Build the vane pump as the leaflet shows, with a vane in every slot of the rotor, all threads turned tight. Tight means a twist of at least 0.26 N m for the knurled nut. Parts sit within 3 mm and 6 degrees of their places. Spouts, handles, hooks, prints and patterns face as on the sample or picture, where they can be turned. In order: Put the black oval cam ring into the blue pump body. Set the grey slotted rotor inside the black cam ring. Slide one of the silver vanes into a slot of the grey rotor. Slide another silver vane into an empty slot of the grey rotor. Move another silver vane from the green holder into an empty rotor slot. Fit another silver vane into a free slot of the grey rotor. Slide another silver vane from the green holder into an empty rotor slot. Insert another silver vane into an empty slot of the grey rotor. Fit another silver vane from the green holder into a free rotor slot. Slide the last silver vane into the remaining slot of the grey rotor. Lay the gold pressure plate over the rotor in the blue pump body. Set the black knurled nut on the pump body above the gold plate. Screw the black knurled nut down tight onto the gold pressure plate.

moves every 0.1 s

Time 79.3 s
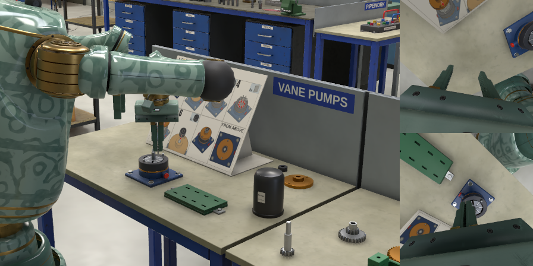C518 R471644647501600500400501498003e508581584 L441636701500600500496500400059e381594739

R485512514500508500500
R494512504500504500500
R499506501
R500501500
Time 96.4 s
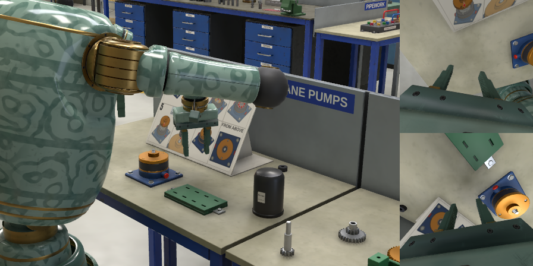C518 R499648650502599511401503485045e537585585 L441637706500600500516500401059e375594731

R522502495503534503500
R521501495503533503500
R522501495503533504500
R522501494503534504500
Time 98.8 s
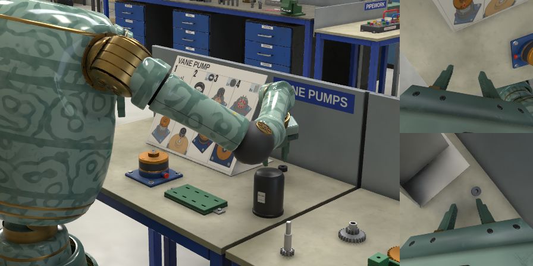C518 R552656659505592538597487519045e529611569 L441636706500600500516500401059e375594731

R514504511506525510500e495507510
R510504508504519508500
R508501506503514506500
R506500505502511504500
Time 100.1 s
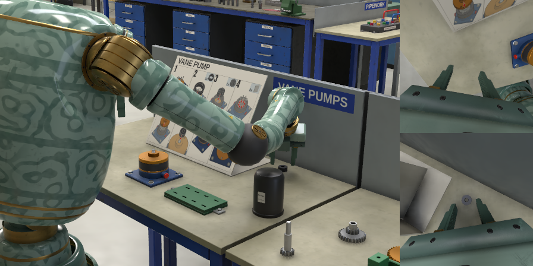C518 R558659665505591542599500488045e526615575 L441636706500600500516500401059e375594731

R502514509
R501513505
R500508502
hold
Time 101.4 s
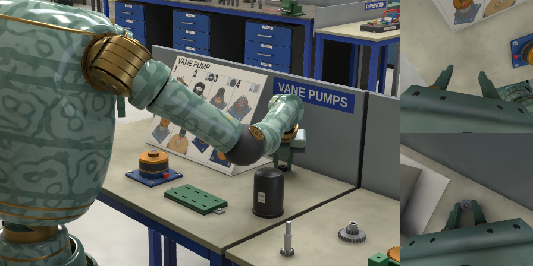C518 R558663667505591542599500488026e525616578 L441637706500600500516500401059e375594731

R485480485499493503500
R474479476498489506500
R466479472498487507500
R461479474498486506500
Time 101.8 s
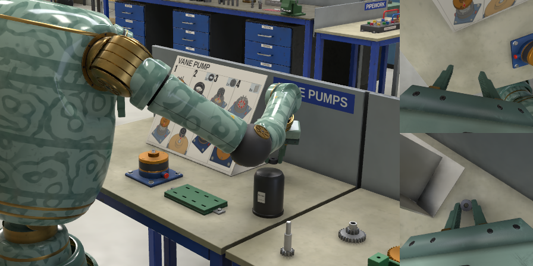C518 R549654658494591540600506502026e528613568 L441636706500600500516500401059e375594731

R458481478499485505500
R455483482499486504500
R452486489499488502500
R450490495499489499500
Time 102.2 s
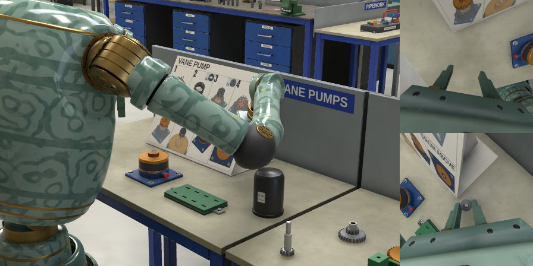C518 R530647650482591536597511521026e528611561 L441636706500600500516500401059e375594731

R449493501500489498500
R450494504500490498500
R450494505501490497500
R450494504501490497500
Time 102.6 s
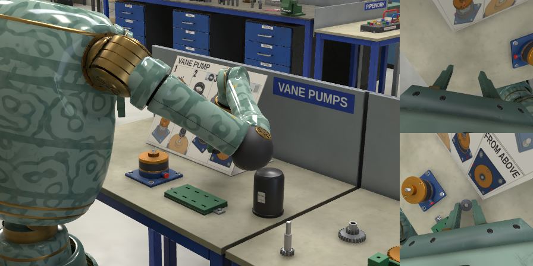C518 R508645651481592534593506536026e528613564 L441637706500600500516500401059e375594731

R450494504502490499500
R450493504502490499500
R450493504502490499500
R451493504503490499500
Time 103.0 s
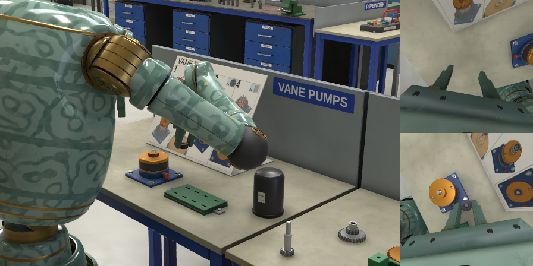C518 R487642653478592533587503549026e526616572 L441636706500600500516500401059e375594731

R454495504503491500500
R460496503503491500500
R474501502502494500500
R487506501
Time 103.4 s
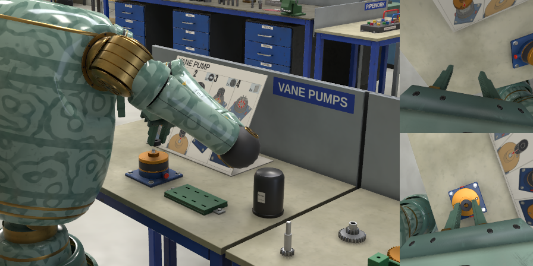C518 R470641654475591534580500559026e522618581 L441636706500600500516500401059e375594731

R495505500501499501500
hold
hold
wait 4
R500500499
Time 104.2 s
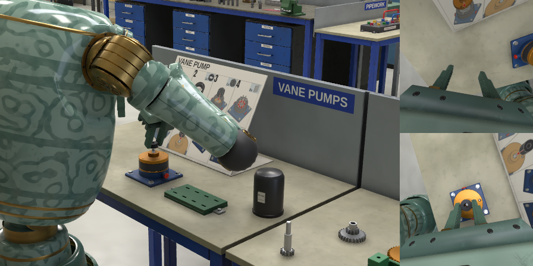C518 R469643655474590534580500560026e521620580 L441636706500600500516500401059e375594731

R500502500
R500504500
R500504500
R500504500
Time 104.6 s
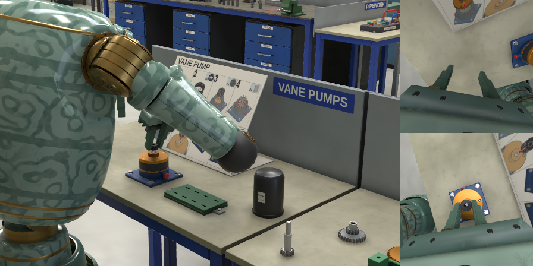C518 R469644655474590534580500560026e521620580 L441637706500600500516500401059e375594731

R500503500
R500502499
R500501499
hold
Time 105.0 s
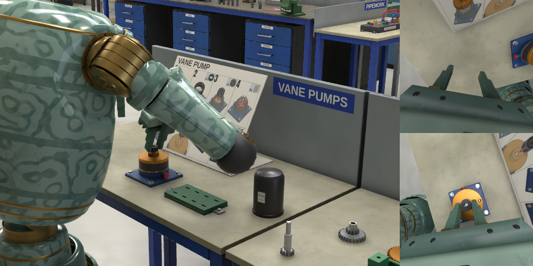C518 R469645655474590534580500560026e520621579 L441636706500600500516500401059e375594731

hold
R500499500
hold
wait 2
R500500500500500500520
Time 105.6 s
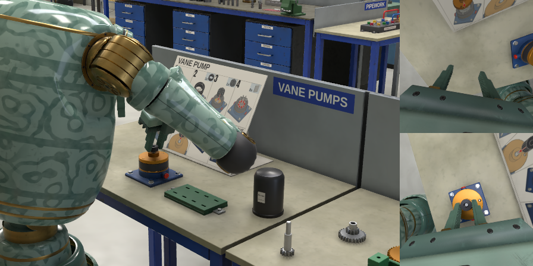C518 R469645655474590534580500560026e520621579 L441636706500600500516500401059e375594731

hold
hold
hold
R499499499500498499500
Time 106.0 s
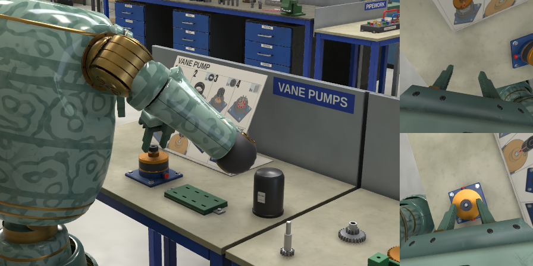C518 R469645655474590534580500560046e520621579 L441636706500600500516500401059e375594731

R499500499500492497500
R499500499501485494500
R500498500501477491500
R499498500500470489500
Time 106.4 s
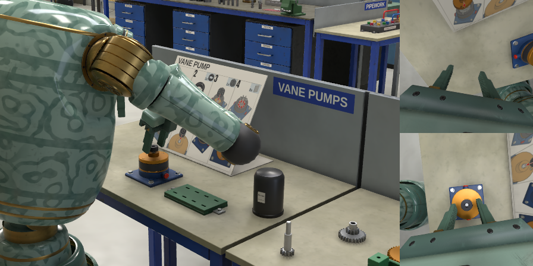C518 R469645655475593528560492579046e523617583 L441636706500600500516500401059e375594731

R499498500499467487500
R499498499498466486500
R500499499496466486500
R500500500494468486500
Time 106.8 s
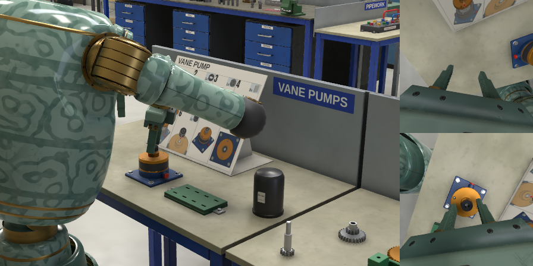C518 R469645655484598513511489599046e527605594 L441636706500600500516500401059e375594731

R500500500493469486500
R500500500493473487500
R501500500494481490500
R501500499496488494500
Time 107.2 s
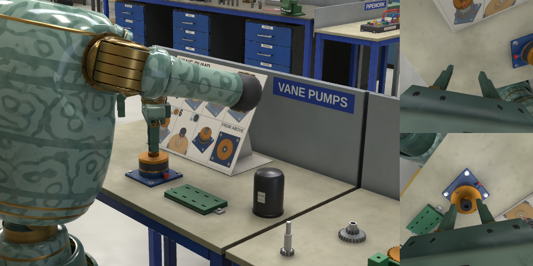C518 R469645655499600500476499597046e525594607 L441637706500600500516500401059e375594731

hold
hold
R499499500
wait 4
R499500500500500500491
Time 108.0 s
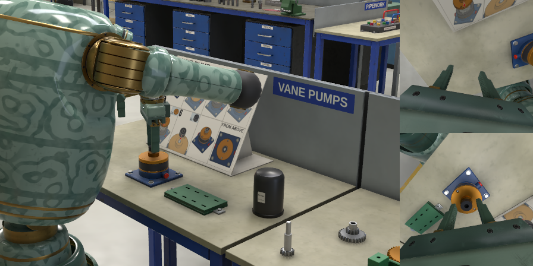C518 R469645655500600500473500596046e525592609 L441636706500600500516500401059e375594731

R499501500
hold
R500500499500496500500
R500499499500477500500
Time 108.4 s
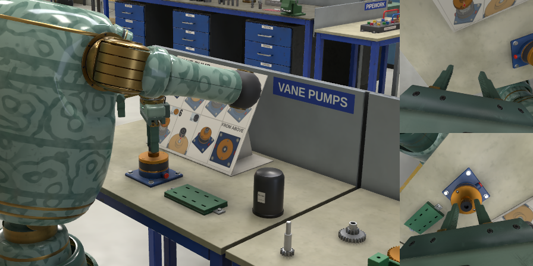C518 R469646655500600500471500596037e525592609 L441637706500600500516500401059e375594731

R500499500500456500500
R500499500501446500500
R500499500501444500500
R500499499500444500500
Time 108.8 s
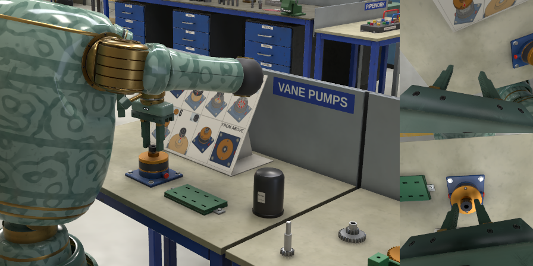C518 R469646655500600500414500552037e526584610 L441636706500600500516500401059e375594731

R500499500500444499500
R500499500500444500500
R499499500500445500500
R500499500500445500500
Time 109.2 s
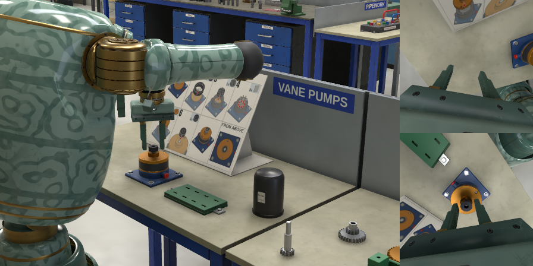C518 R469646655500600500404500471037e526575613 L441636706500600500516500401059e375594731

R500499500500444500500
R500499499500444500500
R500499499500444500500
R500499500500444500500
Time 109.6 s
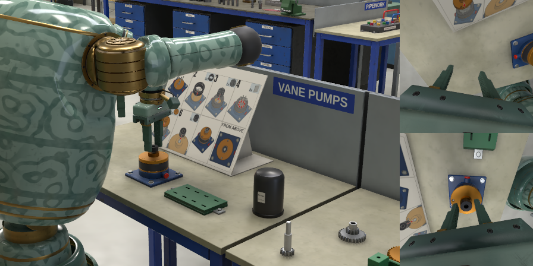C518 R469645655500600500457500410037e524567615 L441636706500600500516500401059e375594731

R499499500500444500500e496487504
R499499500500445500500
R500499500500445500500
R500499499500444500500
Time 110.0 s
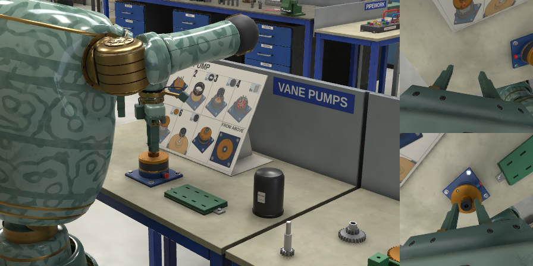C518 R469645655500600500538500408037e523561616 L441637706500600500516500401059e375594731

R500499499500444499500
R500499500500445499500
R500499500499445500500
R500499500499444500500
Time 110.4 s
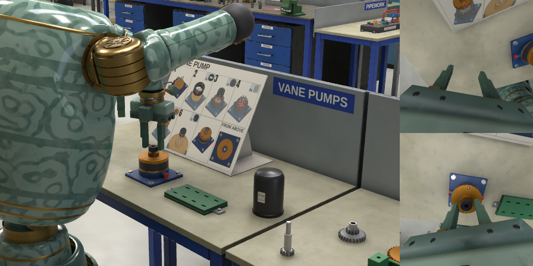C518 R469645655500600500594500467037e520555618 L441636706500600500516500401059e375594731

R500499500500448500500
R500499499500468500500
R499500499500492500463
R499500500500521500500
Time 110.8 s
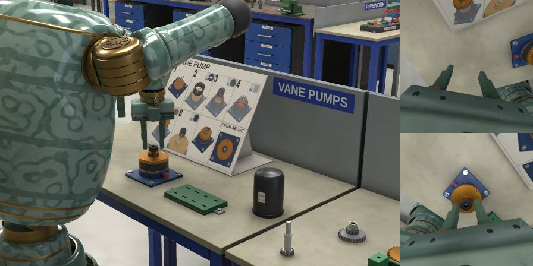C518 R469645655500600500599500514026e519552618 L441636706500600500516500401059e375594731

R500500500500544500500
R500500500500555500500
R500500500500557500500
R500500500500556500500e507516496
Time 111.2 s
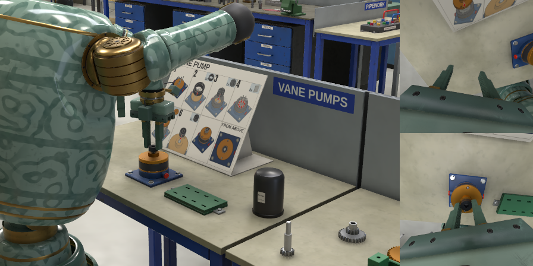C518 R469645655500600500583500444026e521556617 L441636706500600500516500401059e375594731

R500500500500555500500
R500500500501556500500
R500500500501557500500
R500500500500556500500
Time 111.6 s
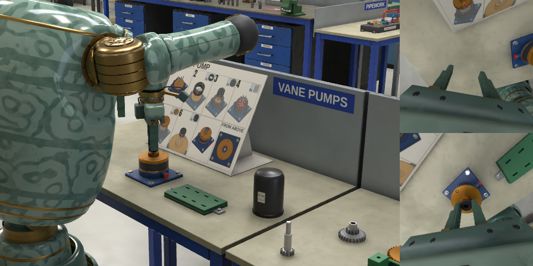C518 R469645655500600500514500401026e523563616 L441636706500600500516500401059e375594731

R500501500500556500500
R500501500501555500500
R500501500501555500500
R500501499500556500500
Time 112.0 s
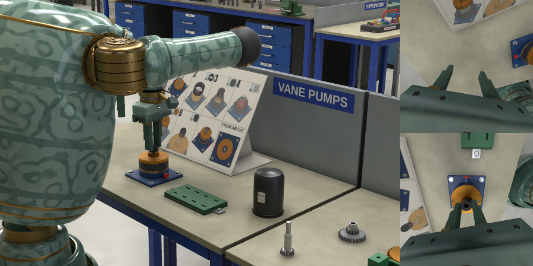C518 R469645655500600500436500423026e525570614 L441636706500600500516500401059e375594731

R500501499500556500500
R500501499500556500500
R499501499501556500500
R499501499501556500500
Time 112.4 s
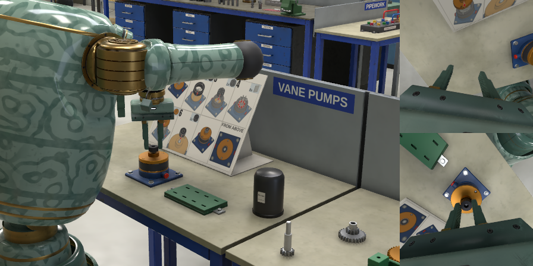C518 R469645655500600500400500496026e526577612 L441636706500600500516500401059e375594731

R499501499500556501500
R499501499500556501500e499524494
R499501499500555500500
R499501499500556501500
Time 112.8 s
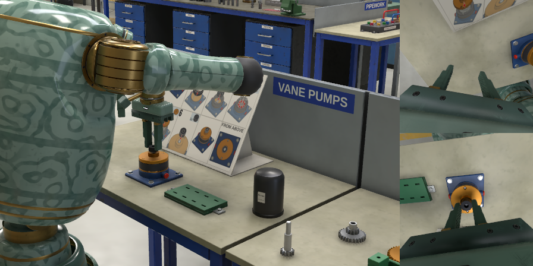C518 R469645655501600500430500572026e526586610 L441636706500600500516500401059e375594731

R499501499500556501500
R499501499500555500500
R499501499500555500500e497515497
R499501499500556501500e499506498
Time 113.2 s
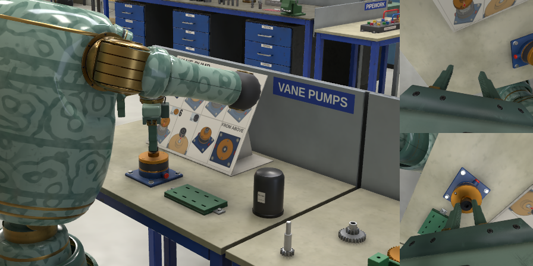C518 R469645655501600500506500600026e524594609 L441637706500600500516500401059e375594731

R499502499500556501500
R499502499500555500500
R499502499500552500500
R499502499500532500500
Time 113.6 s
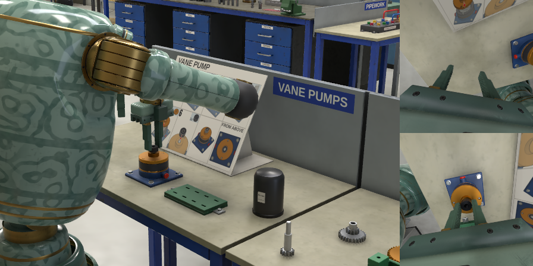C518 R469645655500600500577500564026e523599607 L441637706500600500516500401059e375594731

R499502500500511500500
hold
hold
R500500500500500500500
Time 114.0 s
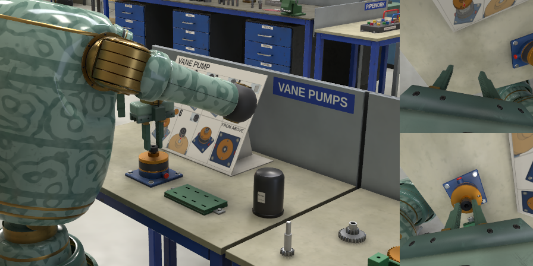C518 R469645655500600500584500555026e522600607 L441637706500600500516500401059e375594731

hold
hold
hold
R500500500500500500500
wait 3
R499500500500475500511
